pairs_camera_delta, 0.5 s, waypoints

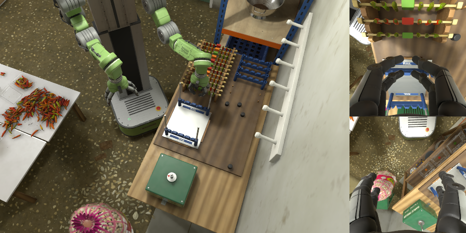R -261 -101 1310, 0 46 89, 92 -34 17, 126, tips 18 -74 147, 18 74 147, -18 74 147, -18 -74 147. L 129 -140 1458, 0 49 87, 92 33 -18, 16, tips 18 16 147, 18 -16 147, -18 -16 146, -18 16 146. Base. Camera 1373, -1 -46 -89

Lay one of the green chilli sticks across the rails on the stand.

R: position x=+1 y=+0 z=+0 rotation rx=-0.1 ry=+0.0 rz=+0.0 | L: position x=+20 y=-25 z=+15 rotation rx=-7.8 ry=-22.0 rz=-43.4 grip=-1 thumb thumb_x=+0 thumb_y=-1 thumb_z=+0 index index_x=+0 index_y=+1 index_z=+0 middle middle_x=+0 middle_y=+1 middle_z=+0 ring ring_x=+0 ring_y=-1 ring_z=+0 | base forward=+0 left=+0 turn_left=+0.0
